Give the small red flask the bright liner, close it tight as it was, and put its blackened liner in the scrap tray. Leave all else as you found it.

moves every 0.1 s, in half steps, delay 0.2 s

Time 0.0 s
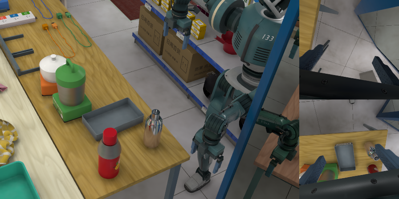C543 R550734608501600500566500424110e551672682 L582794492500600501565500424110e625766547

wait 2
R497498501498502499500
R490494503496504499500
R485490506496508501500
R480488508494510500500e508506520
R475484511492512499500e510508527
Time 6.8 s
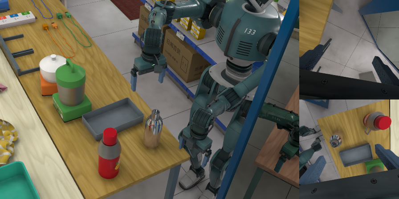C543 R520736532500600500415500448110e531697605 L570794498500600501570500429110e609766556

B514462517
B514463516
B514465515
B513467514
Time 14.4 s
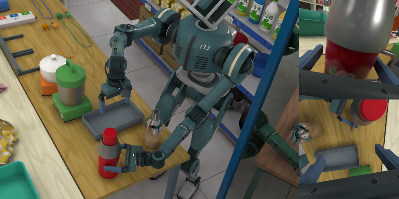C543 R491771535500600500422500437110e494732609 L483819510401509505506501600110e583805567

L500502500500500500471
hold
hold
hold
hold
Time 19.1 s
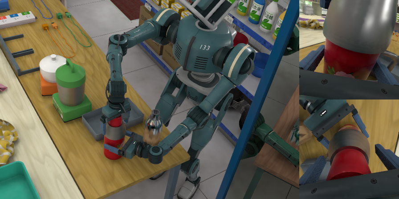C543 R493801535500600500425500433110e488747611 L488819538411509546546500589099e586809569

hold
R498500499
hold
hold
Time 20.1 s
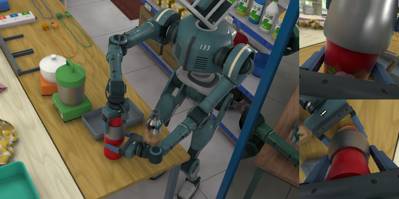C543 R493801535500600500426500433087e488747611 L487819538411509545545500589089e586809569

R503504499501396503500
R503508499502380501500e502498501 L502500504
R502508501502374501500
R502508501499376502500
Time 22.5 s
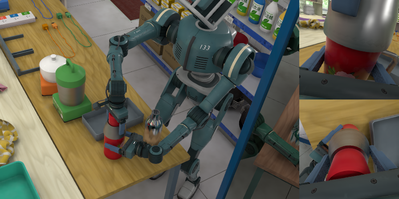C543 R493800535500600501434499575085e489748610 L488819538411509545545500589089e586809570

R497504498497478501500
hold
hold
R500500500500500500500
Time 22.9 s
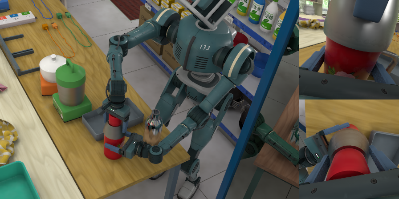C543 R493800535500600501415500553085e489748610 L488819538411509545545500589089e586809570

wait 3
R498502499498522499516
R497504498498550499500
R498504499498578499500
R501502498500600500500
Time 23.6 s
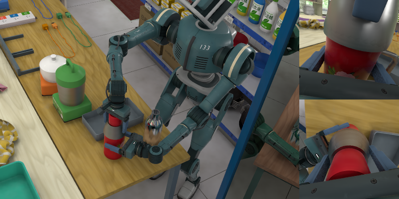C543 R493800535500600501418500558090e489748610 L488819538411509545545500589089e586809570

R500500500500610500500e501498498
R500500500500612500500
R500500500500612500500
R502500501498614499500e498494499
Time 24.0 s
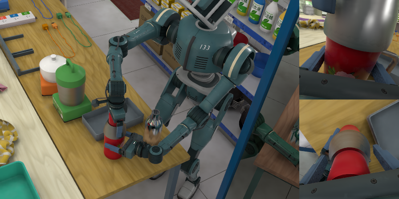C543 R493800535500600500463500593101e489749610 L488819538411509545545500589089e586809570

R502500501498614499500
R500498500500614500500
R500500500501612498500
R500500500500612500500
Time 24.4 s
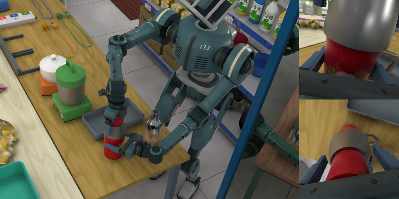C543 R493800535500600500553500585101e488748611 L488819538411509545545500589089e586809570

R499500502500614500500e500494500
R500500500498614499500
R500500500498614499500
R500500500498612499500
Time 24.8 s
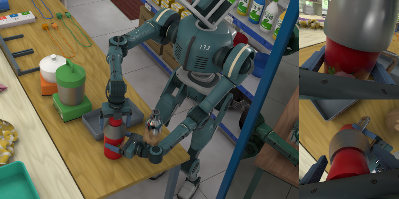C543 R493800535500600500598500518101e489748610 L488819538411509545545500589089e586809570

R500500500500612500500e502498497
R500500500501614498500
R501500498498614499500
R500502500498612499500e498498499
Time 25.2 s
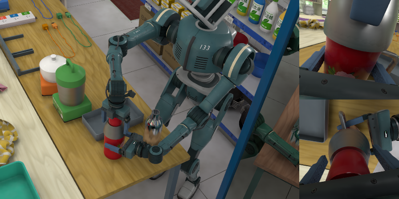C543 R493800535500600500579500439101e488748610 L488819538411509545545500589089e586809570

R500500500500612500500
R500498500500612500500
R502502501498614499500e498498499
R500500500498610499500
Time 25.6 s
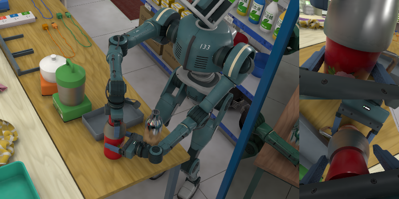C543 R493800535500600500508500400101e489748610 L488819538411509545545500589089e586808570

R498498499498590499500
R500498500500564500500
R499502502500534500500
R500502500500512500500
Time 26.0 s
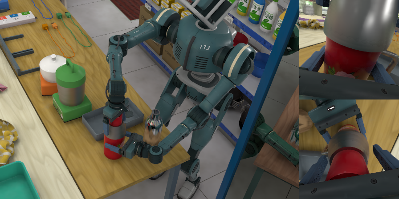C543 R493800535500600500437500423101e488748610 L488819538411509545545500589089e586809570

R500500500
hold
R500500500500496500473
R500500500500476500500
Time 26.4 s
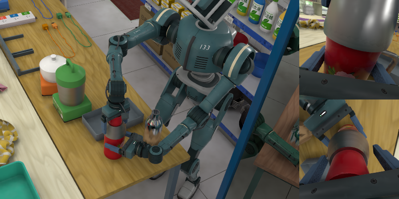C543 R493800535500600500425500434101e488748610 L488819538411509545545500589089e586809570

R500500500500452500500
R498500499500422500500e501496498
R498498499500400500500
R498500499500388500500
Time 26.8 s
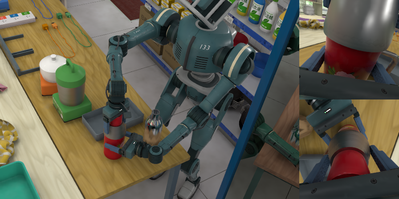C543 R493800535500600500434500425088e488748610 L488819538411509545545500589089e586809570

R498500499499386502500
R500500500499386502500e499496497
R498498499501386503500
R498498499501386503500
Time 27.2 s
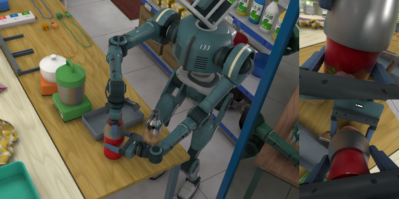C543 R493800535500600500511500401088e488749610 L487819538411509545545500589089e586809570

R498498499499386502500
R498500499499386502500e499494502
R498498499501386503500
R498498499501388503500
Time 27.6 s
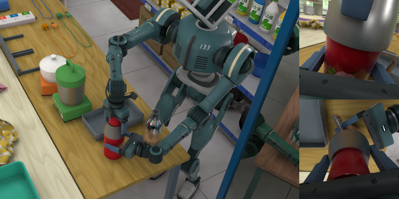C543 R493800535501600500581499441088e488749610 L487819538411509545545500589089e586809570

R498498499501388503500
R498498499501386503500
R500498500499386502500e499494502
R500498500499386502500
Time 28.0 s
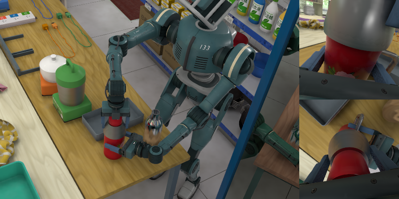C543 R493800535501600500598499520088e488748610 L487819538411509545545500589089e586809570

R500498500499386502500
R499498497499384502500
R499500497499386502500
R501498498499386502500e499496506
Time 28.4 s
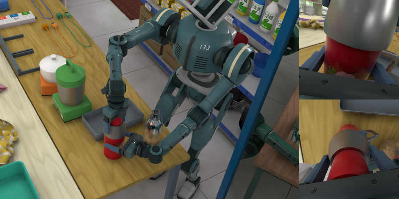C543 R493800535501600501551499586088e489748610 L487819538411509545545500589089e586809570

R500498500497386501500
R500498500497386501500
R500500500499390502500
R501500498500410500500e500496504
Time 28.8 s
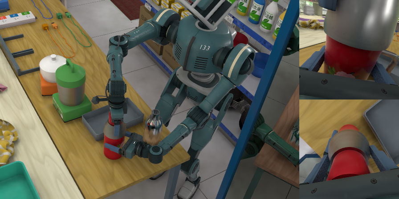C543 R493800535500600501480499598088e489748610 L488819538411509545545500589089e586810570

R500500500500434500500
R500500500498464499500
hold
hold
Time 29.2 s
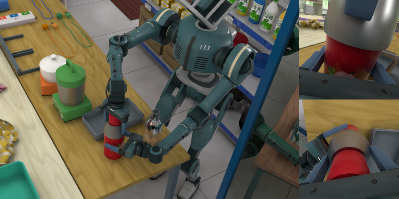C543 R493800535500600500418499557088e489748610 L488819538411509545545500589089e586809570

hold
R500500500500522500514
R500500500498550499500
R500500500498578499500
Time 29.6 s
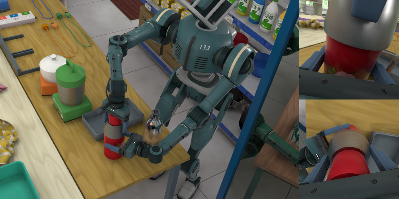C543 R493800535500600500415500553088e488748610 L488819538411509545545500589089e586809570

R498500499499600497500
R501500498501610498500e505498496
R500500500500614500500
R500500500500614500500e500494504
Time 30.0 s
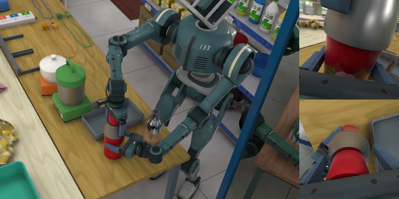C543 R493800535500600500453500589102e488749610 L488819538411509545545500589089e586809570

R500500500498612499500
R500498500500612500500
R500498500500614500500
R500502500500614500500e501500498
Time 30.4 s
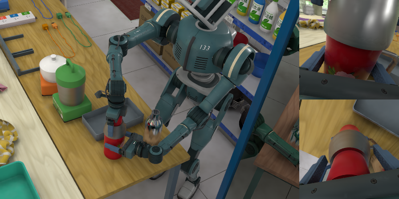C543 R493800535500600500534500594102e488748610 L488819538411509545545500589089e586810570

R500500500498614499500
R500500500498612499500e498494503
R500502500499612497500
R500498500501614498500
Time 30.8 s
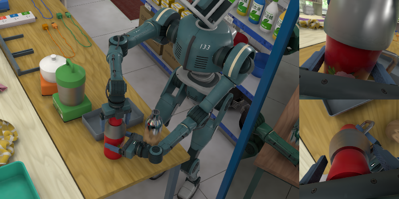C543 R493799535500600500593500538102e488748610 L488819538411509545545500589089e586808570

R500498500500614500500
R500500500500612500500e500496504
R500502500498612499500
R500500500500614500500
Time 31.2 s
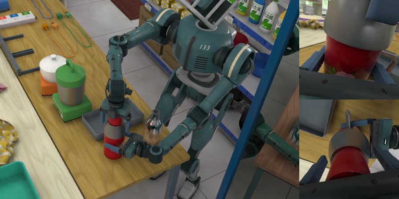C543 R493799535500600500590500457102e489748610 L488819538411509545545500589089e586809570

R500500500500614500500
R500500500498614499500e498496499
R500500500498614499500
R500498500498612499500
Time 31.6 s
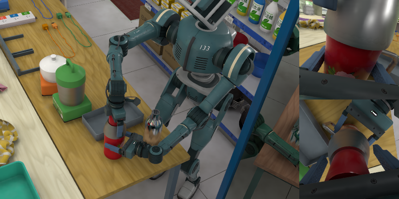C543 R493800535500600500529500404102e489748610 L488819538411509545545500589089e586810570

R500500500500608500500
R500500500500590500500e501498498
R500502500500566500500
R500500500500534500500
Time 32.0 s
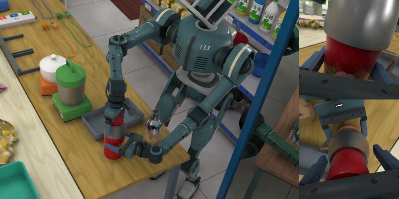C543 R493799535500600500458500409102e489748610 L488819538411509545545500589089e586809570

R500500500500512500500
hold
hold
R500500500500476500473
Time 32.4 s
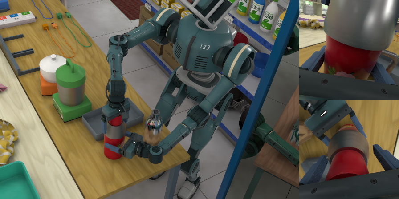C543 R493800535500600500425500433102e489748610 L488819538411509545545500589089e586809570

R500500500500450500500
R500500500500422500500
R497500501500400500500e498494503
R497500501500388500500
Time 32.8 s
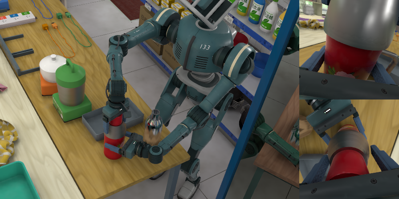C543 R493799535500600500434500425092e489748610 L488819538411509545545500589089e586809570

R498500499500386500500
R498500499502388501500
R498500499501388503500
R498500499499386502500e499494502
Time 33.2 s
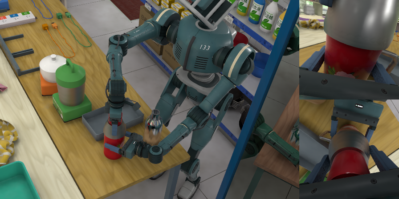C543 R493799535501600500511500401087e488748610 L487819538411509545545500589089e586809570

R498500499499386502500
R498500499501386503500
R498500499501386503500
R498500499501386503500
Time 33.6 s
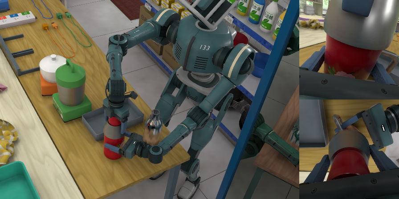C543 R493799535501600500581499441087e488747611 L487819538411509545545500589089e586810570

R498500499501388503500e502496501
R498500499499388502500
R499500497499386502500
R499500497499386502500
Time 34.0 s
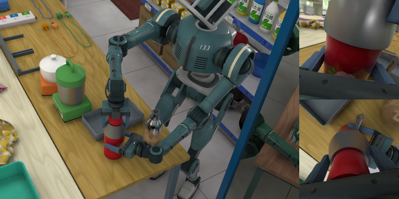C543 R493799535501600500598499520087e488748610 L488819538411509545545500589089e586809570

R501500498498386503500e498496499
R501500498498386503500
R499500497499386502500
R499500497498386499500
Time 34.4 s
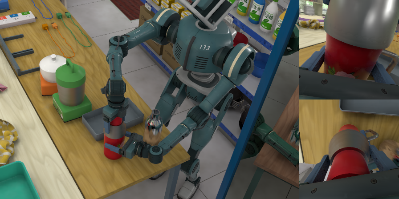C543 R493799535501600501551499586087e489748610 L488819538411509545545500589089e586809570

R500500500498386499500e496498502
R500498500497386501500
R500496500497386501500
R500494500500386500500
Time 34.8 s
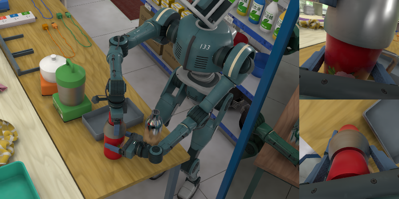C543 R493799535500600501471499596087e489748610 L488819538411509545545500589089e586809570

R500492500500392500500e499494502
R500490500500410500500e500492500
R500488500500434500500e501494498
R500490500500464500500e501496498
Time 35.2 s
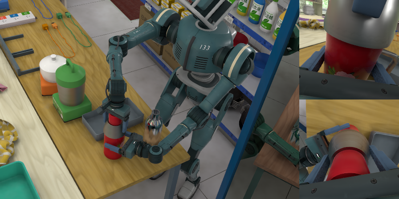C543 R493799535500600500410500544087e489748610 L487819538411509545545500589089e586809570

Re501494498
hold
hold
R500500500
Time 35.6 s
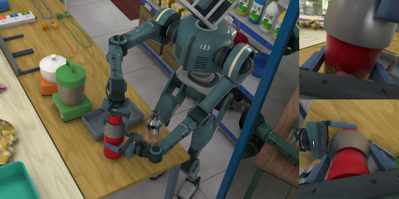C543 R493798535500600500401500514087e489747610 L487819538411509545545500589089e586809570

hold
hold
hold
R500500500
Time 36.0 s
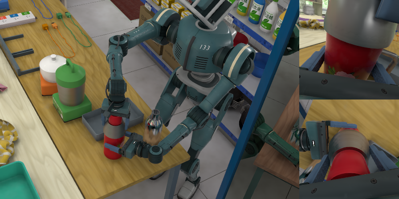C543 R493799535500600500401500515087e489748610 L487819538411509545545500589089e586809570

hold
hold
hold
R500500500
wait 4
R500500500500500500515
hold
hold
hold
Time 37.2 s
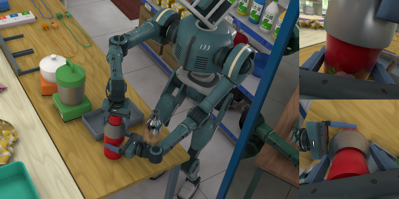C543 R493799535500600500401500515093e489748610 L488819538411509545545500589089e586809570

hold
hold
R499500502500510500500
R499500502500530500500
R500500500498556499500
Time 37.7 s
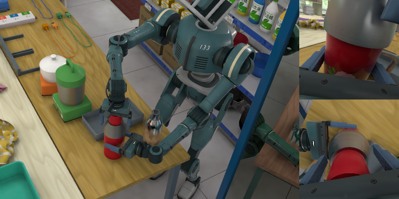C543 R493799535500600500401500515102e489748610 L488819538411509545545500589089e586809570

R500500500498584499500
R500500500500602500500
R500502500501606498500e502496501
R501502498501608498500
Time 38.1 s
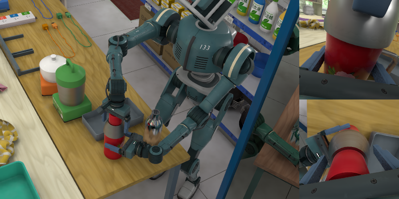C543 R493799535500600500420500560102e488748611 L488819538411509545545500589089e586809570

R498500499500608500500
R500500500500608500500
R499500502498608499500e495494504
R500500500500608500500
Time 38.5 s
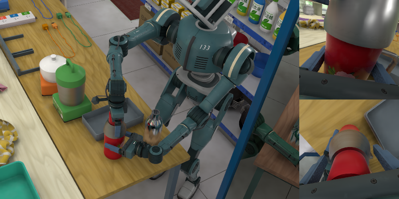C543 R493799535500600500476500597102e489748610 L488819538411509545545500589089e586809570

R500498500500608500500
R501500498500608500500
R499500502498608499500
R502500501498598499500
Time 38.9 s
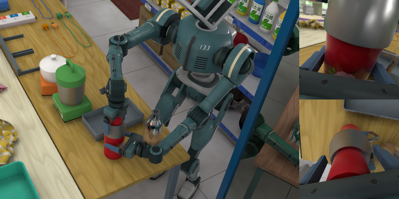C543 R493799535500600500561500579102e489748610 L488819538411509545545500589089e586809570

R500500500500578500500e501494503
R500500500501552498500
R500498500500524500500
R500500500500506500500
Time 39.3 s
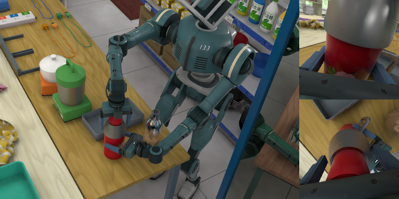C543 R493799535500600500595500531102e488748610 L488819538411509545545500589089e586810570

hold
hold
R500500500500476500472
R500500500500452500500
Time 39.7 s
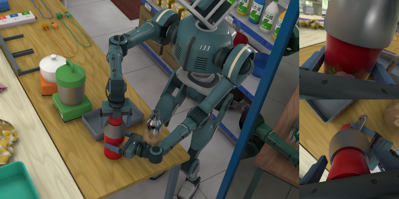C543 R493799535500600500598500520102e489748610 L488819538411509545545500589089e586810570

R500500500500424500500
R497498501502404501500
R497498501501394503500e499496502
R500498500499392502500
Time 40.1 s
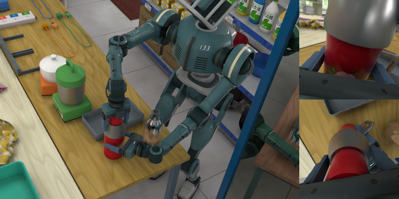C543 R493799535500600500581500558088e489748610 L488819538411509545545500589089e586810570

R500500500500392500500
R498500499500392500500
R498500499499390502500e499496497
R498498499499390502500
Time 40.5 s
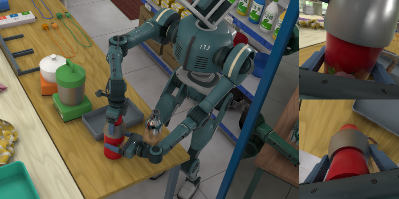C543 R493799535500600500516500599088e489748610 L487819538411509545545500589089e586809570

R498496499499392502500
R498496499499392502500
R498494499499392502500e500490500
R500494500499396502500
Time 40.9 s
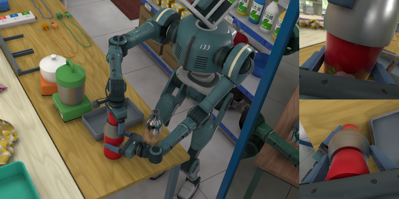C543 R493799535500600500440500580088e489748610 L487819538411509545545500589089e586809569

R500492500500414500500
R500494500500438500500
R501496498500466500500
hold
